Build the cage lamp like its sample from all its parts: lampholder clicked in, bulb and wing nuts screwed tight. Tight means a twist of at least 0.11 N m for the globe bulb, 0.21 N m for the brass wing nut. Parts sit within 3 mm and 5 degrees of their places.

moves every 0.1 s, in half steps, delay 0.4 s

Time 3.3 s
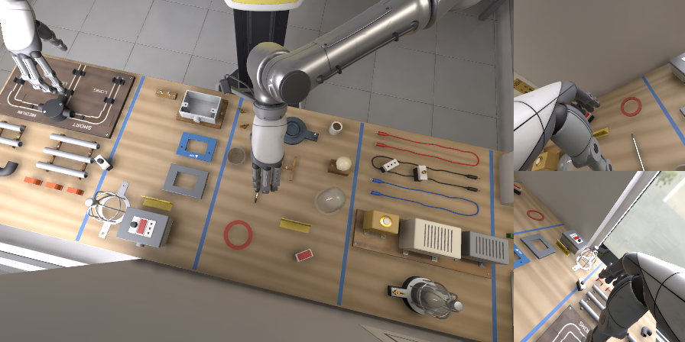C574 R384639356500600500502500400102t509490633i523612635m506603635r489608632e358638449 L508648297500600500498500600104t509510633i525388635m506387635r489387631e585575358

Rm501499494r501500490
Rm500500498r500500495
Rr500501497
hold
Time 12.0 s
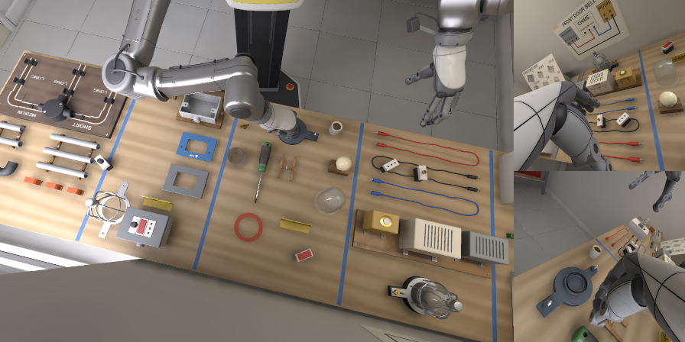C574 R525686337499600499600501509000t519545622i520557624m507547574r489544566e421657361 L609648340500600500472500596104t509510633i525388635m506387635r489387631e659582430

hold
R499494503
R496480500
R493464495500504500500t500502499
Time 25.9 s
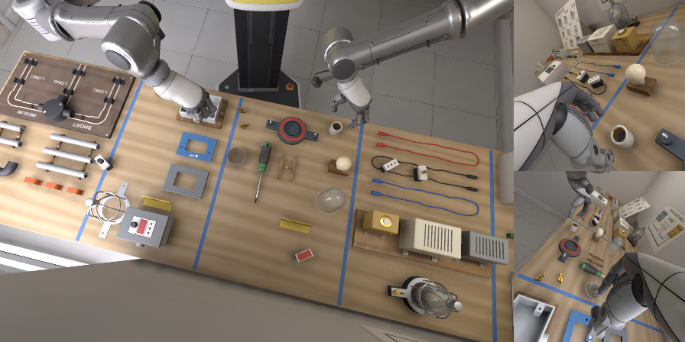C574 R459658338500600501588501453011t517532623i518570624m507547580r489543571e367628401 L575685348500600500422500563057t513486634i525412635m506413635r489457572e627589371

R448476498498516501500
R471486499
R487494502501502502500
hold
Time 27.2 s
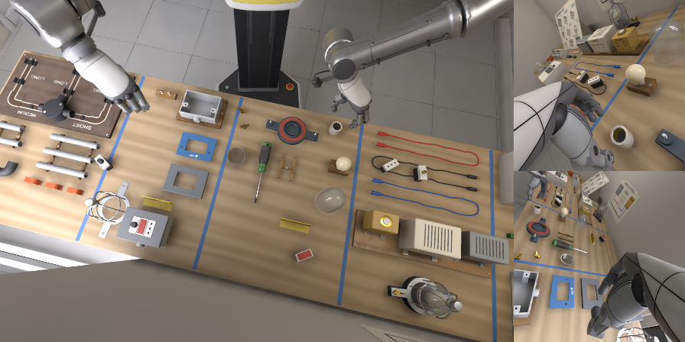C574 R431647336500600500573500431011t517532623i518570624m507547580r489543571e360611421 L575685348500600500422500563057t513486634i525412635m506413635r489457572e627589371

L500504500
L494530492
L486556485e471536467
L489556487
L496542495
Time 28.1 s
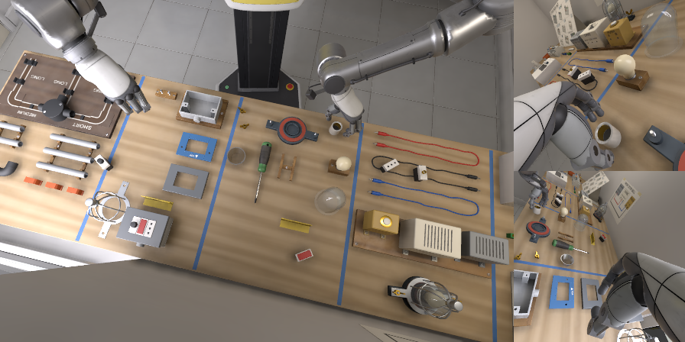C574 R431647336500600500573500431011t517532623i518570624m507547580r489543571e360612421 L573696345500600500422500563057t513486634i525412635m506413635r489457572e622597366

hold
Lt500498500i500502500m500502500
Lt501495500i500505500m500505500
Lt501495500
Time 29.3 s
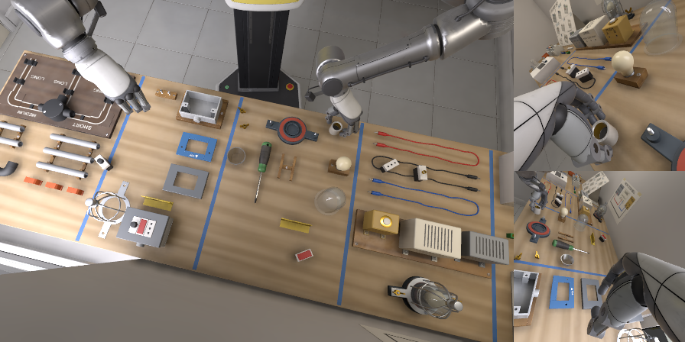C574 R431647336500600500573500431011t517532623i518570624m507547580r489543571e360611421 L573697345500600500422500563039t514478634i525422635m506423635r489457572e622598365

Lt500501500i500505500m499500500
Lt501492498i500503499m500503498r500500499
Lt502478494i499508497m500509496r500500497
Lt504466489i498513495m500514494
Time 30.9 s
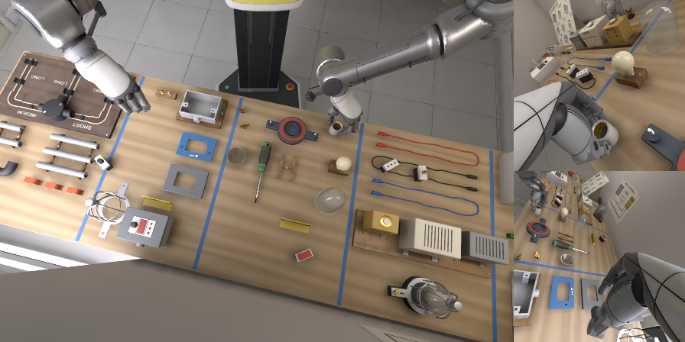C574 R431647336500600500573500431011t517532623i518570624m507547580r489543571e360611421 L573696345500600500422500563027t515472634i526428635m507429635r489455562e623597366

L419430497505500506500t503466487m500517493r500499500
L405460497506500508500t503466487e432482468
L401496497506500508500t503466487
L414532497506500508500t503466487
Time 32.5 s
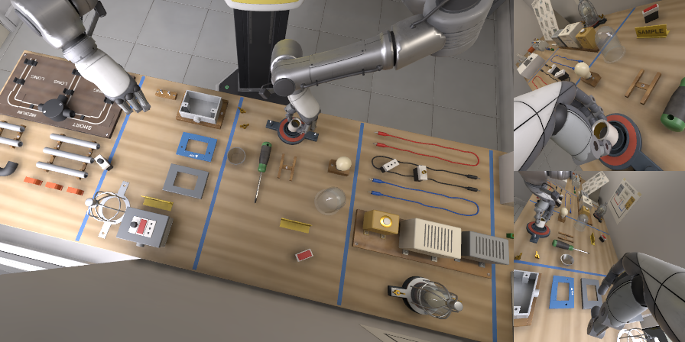C574 R431647336500600500573500431011t517532623i518570624m507547580r489543571e360611421 L537689344490599508423488562026t515471634i525428635m506429635r489453560e598597354

L501510502t502466487
L503506501499500498500t502466487
L503504501496500497500t502466487
L499504503495500494500t502466487
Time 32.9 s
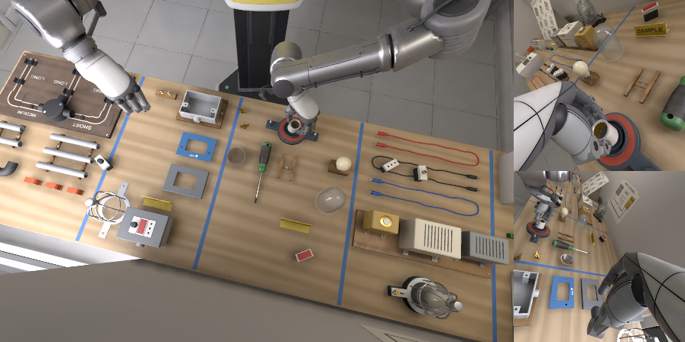C574 R431647336500600500573500431011t517532623i518570624m507547580r489543571e360611421 L537692344490599507423488562026t515471634i525428635m506429635r489453560e597599353

L496504506490500489500t502466487
L495506507489500487500t502466487
L498506505493500490500t502466487
L500508504496500495500t502466487
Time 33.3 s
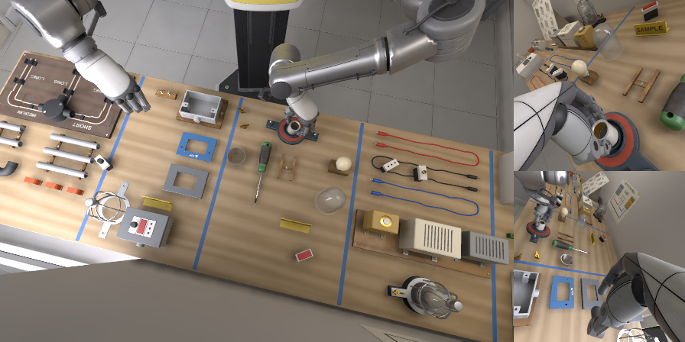C574 R431647336500600500573500431011t517532623i518570624m507547580r489543571e360611421 L537693343493600505422491563026t515472634i525428635m506429635r489453560e594599353

L501514502t502466487
L503518501t502466487
L503520501t502466487
L501520502t504465487
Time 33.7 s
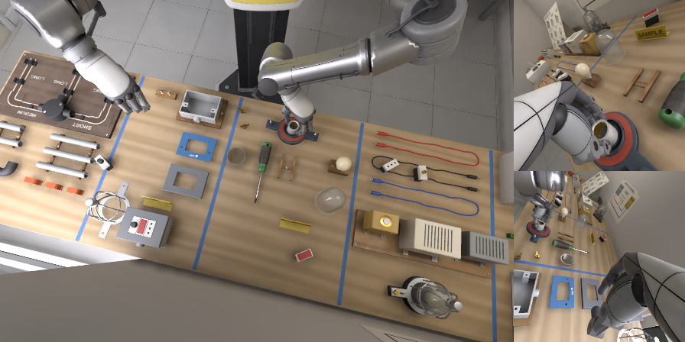C574 R431647336500600500573500431011t517532623i518570624m507547580r489543571e360611421 L536694344500600499422501563026t515471634i525428635m506429635r489453560e588600351

Lt504465487m500516494
Lt504465487
L501516502t504465487
L501512502t504465487
L501506502t504465487
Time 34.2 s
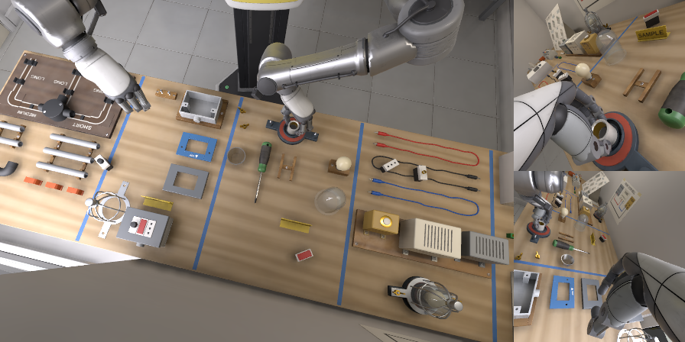C574 R431647336500600500573500431011t517532623i518570624m507547580r489543571e360612421 L536695344500600498422501563026t515471634i525429635m506429634r489453560e588601351

L501498502t504465487
L501492502t504465486
L501488502t504465486
L501484502t504465487m499517493
L501482502t504465486
L502484504t504465486i498518494
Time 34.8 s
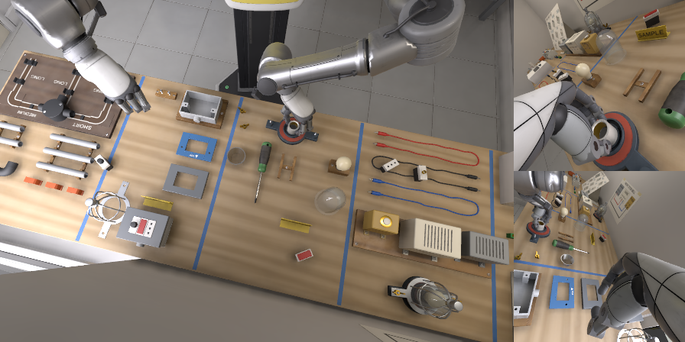C574 R431647336500600500573500431011t517532623i518570624m507547580r489543571e360612421 L536694344500600499422501563026t515472634i525428635m507429635r489453560e588600351

Lt504466486
Lt504466486
Lt504466487
Lt504466487
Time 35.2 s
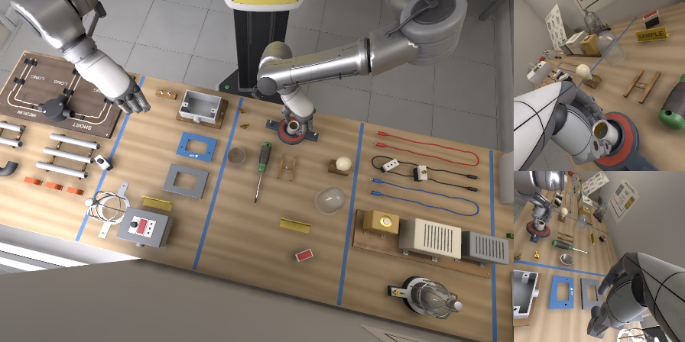C574 R431647336500600500573500431011t517532623i518570624m507547580r489543571e360611421 L536693344500600499422500563026t515471634i525428635m506429635r489453560e588599351

Lt504466487
L501496502t504466487
L501500502t504466487
L502502504t504466487
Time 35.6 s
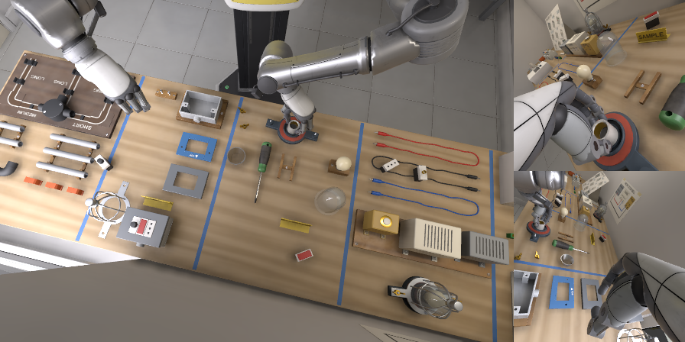C574 R431647336500600500573500431011t517532623i518570624m507547580r489543571e360611421 L536693344500600499422500563026t515471634i526428635m506429635r489453560e588599351

L502502504t503470489i497515495m500515493
Lt501487497i499506499m500506498
Lt500501500i501500500m500500501
Li500499500m500499500
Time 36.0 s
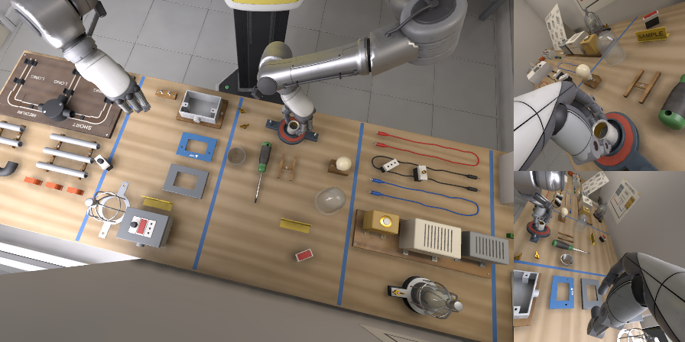C574 R431647336500600500573500431011t517532623i518570624m507547580r489543571e360611421 L536694344500600499422500563026t515471634i526428635m506429635r489453560e588600351

hold
Lt500500499i499499500m500499500
Lt500502500i500498500m500498500
Lt499506500i500494500m500494500r500501502
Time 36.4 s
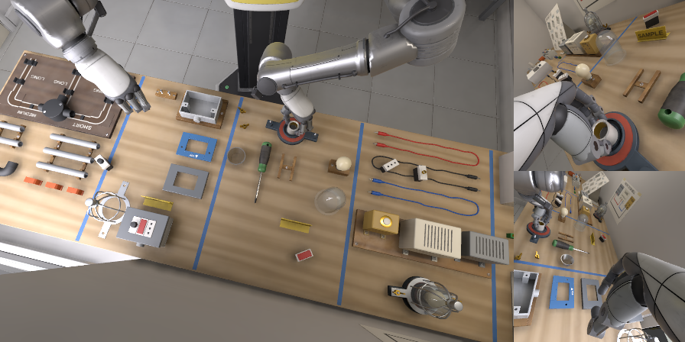C574 R431647336500600500573500431011t517532623i518570624m507547580r489543571e360611421 L536694344500600499422501563029t515473634i527427636m506428636r489453560e588600351

Lt499508500i500491499m500490499r500501505
L503500501t499507500i500492500m500492500r500501506
Li500496500r500501506
Lt500501500r500501505
Lr500502504
Li499501500r500501503
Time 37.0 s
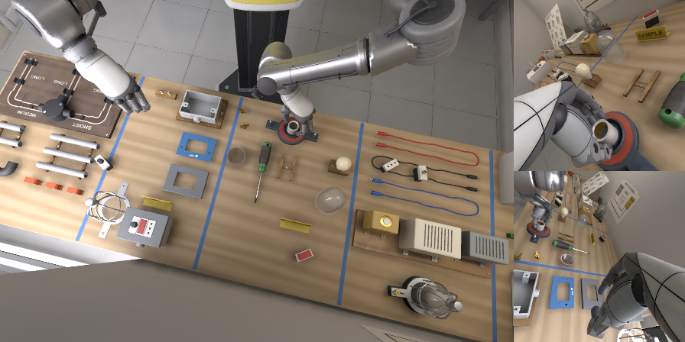C574 R431647336500600500573500431011t517532623i518570624m507547580r489543571e360611421 L536694344500600499422500563044t514480634i526419635m506419635r489454564e588600351

Lr500501502
hold
hold
Ri500500501
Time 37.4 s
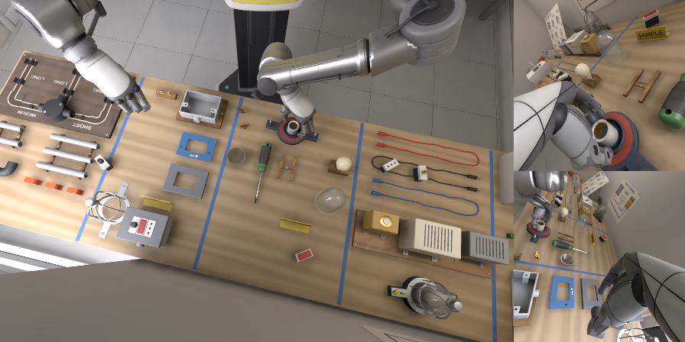C574 R431647336500600500573500431011t517532623i518570624m507547580r489543571e360611421 L536694344500600499422500563049t513482634i526416635m506417636r489456570e588600351

Rt499494505i500508507m500501508
Rt496481511i500522512m499507528
Rt494467511i503534510m498535549
Rt494466506i504530504m500560545
Ri503515500m503552526
Ri505508499m501531505
Rt499495499m501514500
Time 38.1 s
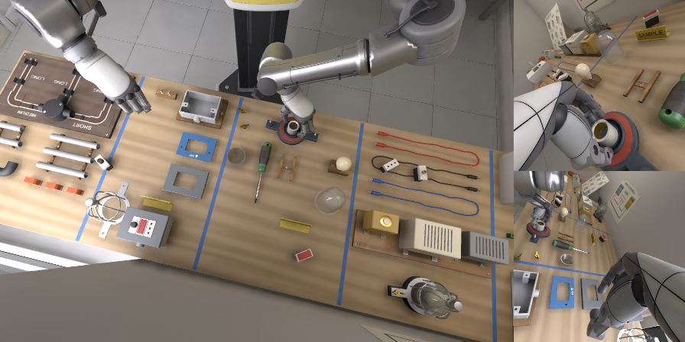C574 R431647336500600500573500431031t514521631i518587634m505548599r489543571e360611421 L536694344500600499422500563049t513482634i525417635m506417636r489457571e588600351

hold
hold
R505486502500502500500t501505501i500499500m500495500 L504484503
R513480498500506500500t501508501i500496500m500491500 L509466500500502500500
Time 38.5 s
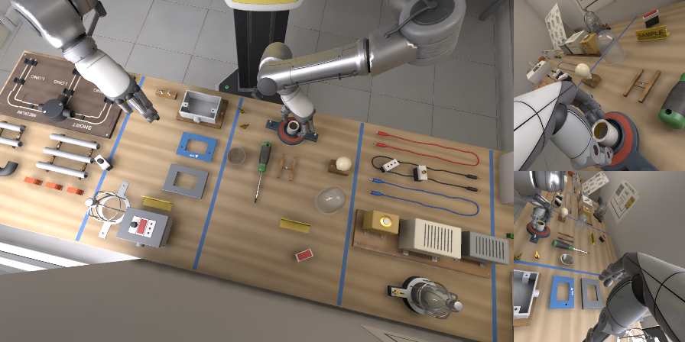C574 R431647336500600500573500431100t509492634i524611635m507606635r489543571e360611421 L536694344500600499422500563049t513482634i525417635m506417636r489457571e588600351

R534500488500516500500i500493500m500489500 L526452494500506500500
R558528477500526500500t501504500i500494499m500496500 L548442488500510500500
R580548468498532501500t501504500m500496500 L571434482500516500500
R593556467498538501500t501504500i500501499 L587430478500520500500
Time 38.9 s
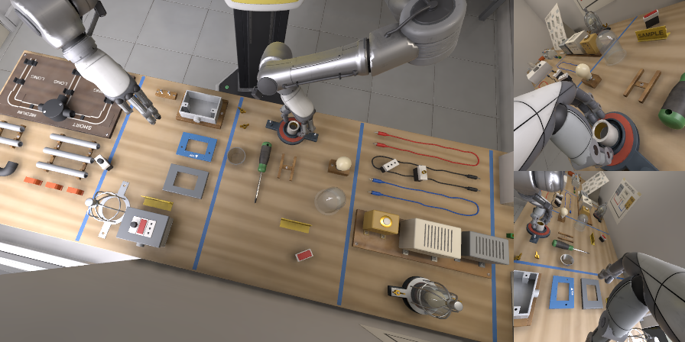C574 R431645336500600500572500430100t509493633i525608636m507609636r489543571e360611420 L537692344500600499422500563049t513482634i525417635m506417636r489457571e589597352

R598558469498542501500i500499500 L599434479502522499500e614442576
R597560471498542501500t500504500m500498500r500500499 L602440482500524500500e616452589
R597562476498542501500t500501500i500500499m499500500r500500501 L605444487500524500500
R597562480497542499500i500501500m500499500r500500501 L606446494500524500500
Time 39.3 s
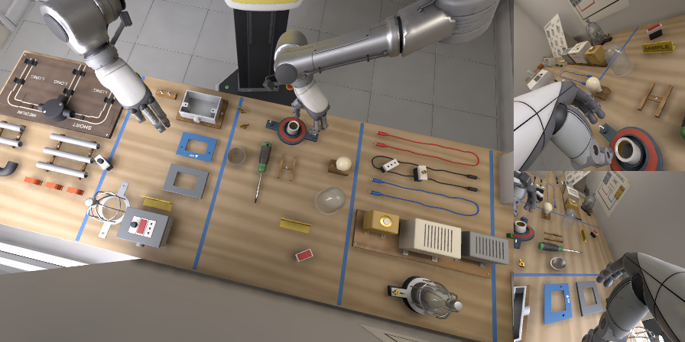C574 R444653330500600501556501417085t510500634i525600636m507601636r489543571e366625403 L548679340500600499429500570049t513482634i525417635m506417636r489457571e608585361

R596562483497542499500t500499500i501500500m500501500r500500501 L606448498500526500500
R591564487498540501500i500499500 L606448503499526498500
R576562492499534503500r500500499 L604446510499524498500
R557556495498526501500 L601448516500522500500
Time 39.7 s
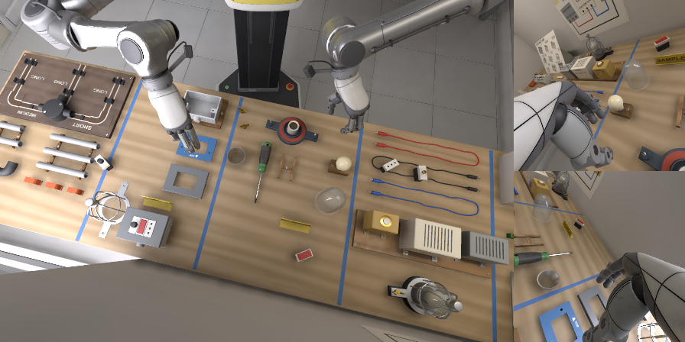C574 R465666323500600501527501404081t511503634i525600635m507599636r489543571e383643382 L570666336500600500443500582048t513482634i525417635m506417636r489457571e634577383

R535546499498516501500 L588452518500522500500
R518534500500508500500 L572460516500518500500
R504518500500504500500 L551470513500514500500
L533480509499508498500
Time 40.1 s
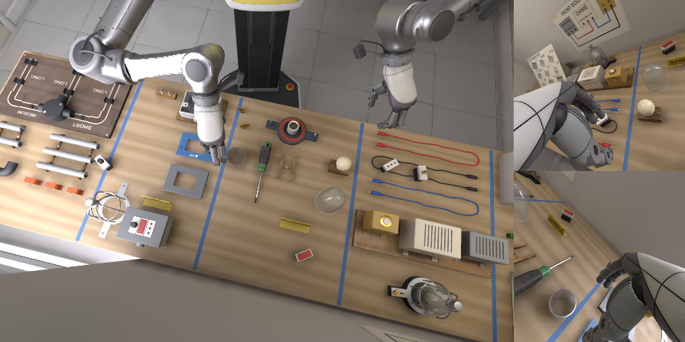C574 R483680320500600500500500400081t511503634i525600635m507600636r489543572e402656370 L594655337500600500459500591048t513482634i525417635m506417636r489457571e653579413

L515490504499504498500
hold
hold
R499498503 L499498503
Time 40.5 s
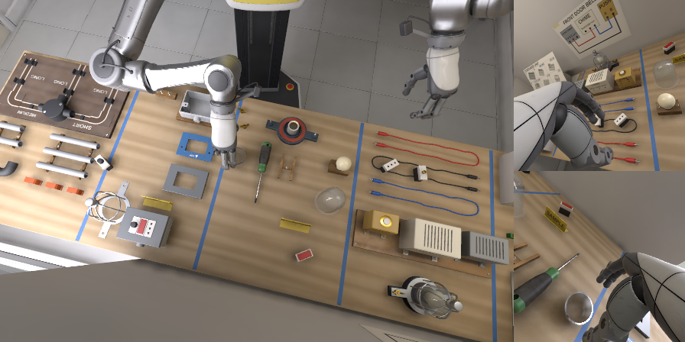C574 R487686319500600500494500400081t511503634i525600635m507600636r489543571e406660369 L608648340499600500471500596048t513482634i525417635m506417636r489457571e659583429

hold
hold
R496498502 L495498503
R494498501
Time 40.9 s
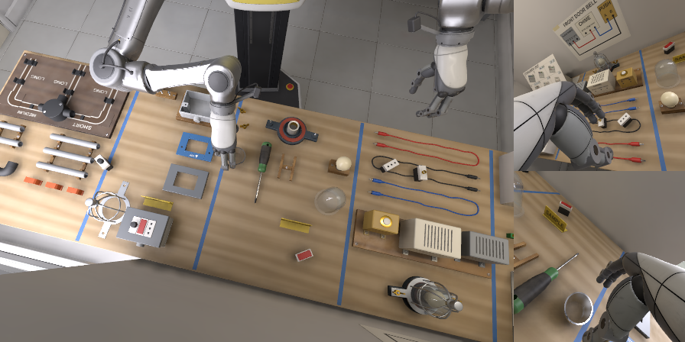C574 R487686319500600500494500400081t511503634i525600635m507600636r489543571e406660369 L610647340500600499472501596048t513482634i525417635m506417636r489457571e660583430

L495496503
hold
hold
hold
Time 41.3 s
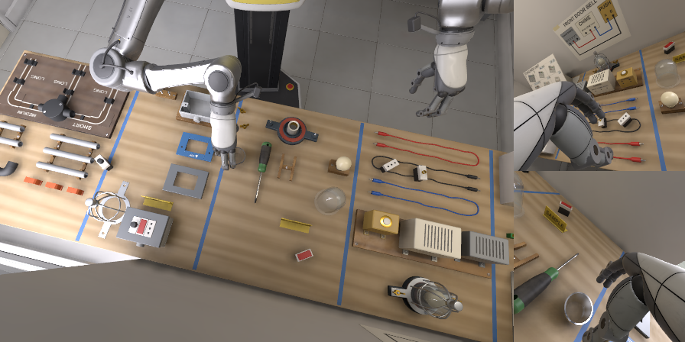C574 R487686319500600500494500400081t511503634i525600635m507600636r489543571e406660370 L609647340500600499472501596048t513482634i525417635m506417636r489457571e659583430

R512528501
R522556500
R518556500e511526508
R504540500
R498520501
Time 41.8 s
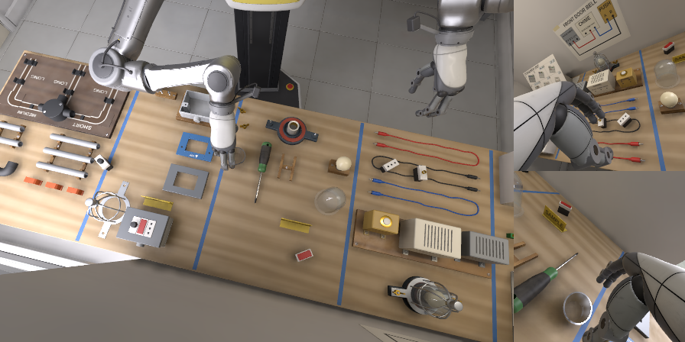C574 R487686319500600500494500400081t511503634i525600635m507600636r489543571e407661370 L609647340500600499472501596048t513482634i525417635m506417636r489457571e659583430

R497506504
hold
hold
hold
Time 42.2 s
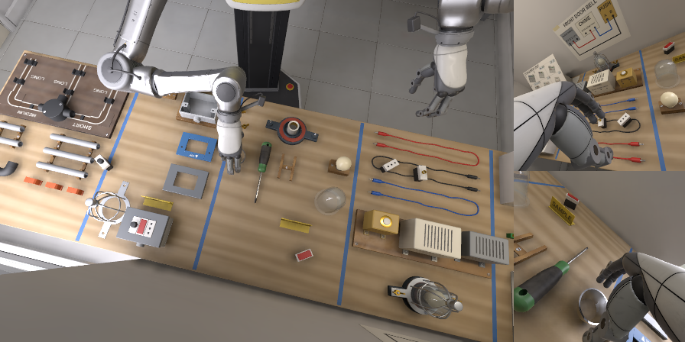C574 R490697319500600500494500400081t511503634i525600635m507600636r489543571e408665371 L609647340500600499472501596048t513482634i525417635m506417636r489457571e659583430

Rt500501500i500498500m500498500
Rt501504500i500495500m500495500
Ri500495500
Rt501504500i500495500m500495500
Rt501504500i500495500m500495500
Rt501504500i500495500m500495500
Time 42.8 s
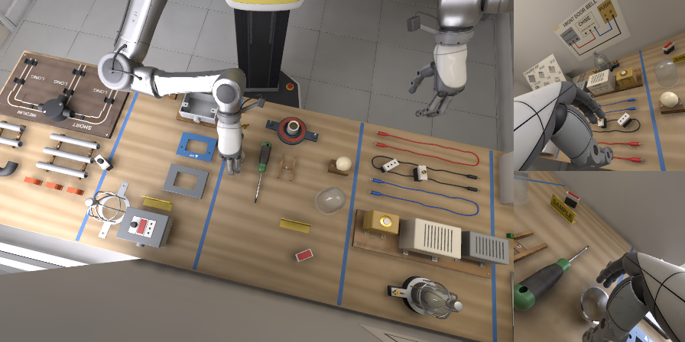C574 R490698319500600500494500400080t511503634i525599635m507599636r489543571e408665372 L609647340500600499472501596048t513482634i525417635m506417636r489457571e659583430

Rt501504500i500495500m500495500
Rt501504500i500495500m500495500
Rt501504500i500495500m500495500
Rt501505500i500495500m500495500
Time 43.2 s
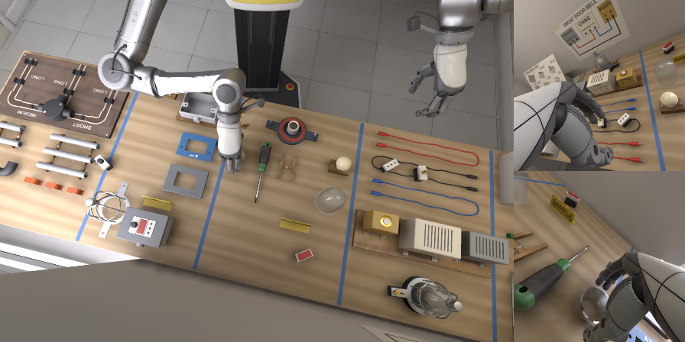C574 R490698319500600500494500400068t512508634i525592635m507593636r489543571e408665372 L609647340500600499472501596048t513482634i525417635m506417636r489457571e659583430

Rt501504500i500495500m500495500
Rt500499500i501500500m500494500
Rt500503500i500499500m500499499
Rt501509500i500497500m500497499r500500498
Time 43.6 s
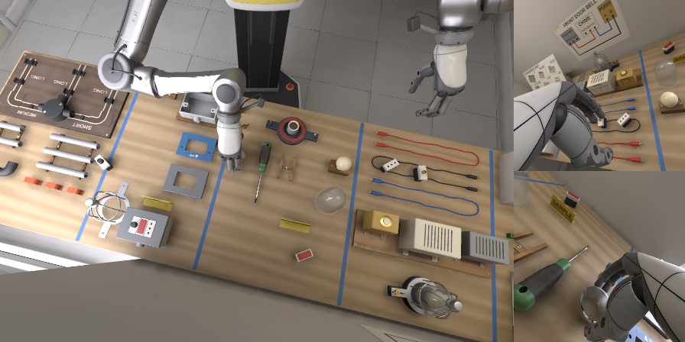C574 R490698319500600500494500400058t512513634i525586635m507587636r489543571e408665372 L609647340500600499472501596048t513482634i525417635m506417636r489457571e659583430

Rt501516498i499494499m500496498r500500497
Rt501516498i499493499m500493498r500500497
Rt501516498i499492499m500492498r500500497
Rt501515498i499491499r500500497
